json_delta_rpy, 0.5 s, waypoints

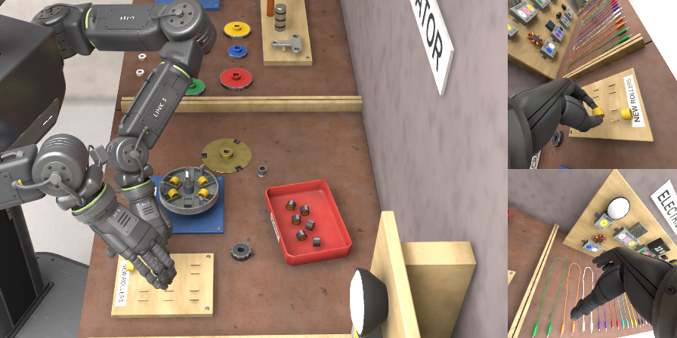R 561 -308 342, 0 0 -100, 100 0 0, 81, tips 13 -10 103, 18 89 104, 3 90 105, -11 90 102, -24 88 86. L 433 -91 66, 0 0 -100, -80 61 0, 4, tips 13 -27 104, 14 -50 105, 6 -37 57, -8 -33 51, -17 -33 46. Base. Camera 979 -905 1235, -27 66 -70, 92 39 1

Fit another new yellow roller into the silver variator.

{"right": {"position": {"x": 0.2, "y": 0.1, "z": -0.2}, "rotation": {"roll": -0.1, "pitch": 0.0, "yaw": 0.0}}, "left": {"position": {"x": -8.3, "y": 75.5, "z": 73.2}, "rotation": {"roll": -0.2, "pitch": 0.1, "yaw": 20.2}, "grip": 0.00, "thumb": {"thumb_x": 0.9, "thumb_y": -10.3, "thumb_z": -3.5}, "index": {"index_x": 1.5, "index_y": 11.5, "index_z": -4.1}, "middle": {"middle_x": 0.0, "middle_y": 0.0, "middle_z": -2.8}, "ring": {"ring_x": 0.0, "ring_y": 0.1, "ring_z": -2.6}, "little": {"little_x": -0.2, "little_y": -1.0, "little_z": -2.7}}, "base": {"forward": 0.0, "left": -0.1, "turn_left": 0.0}}
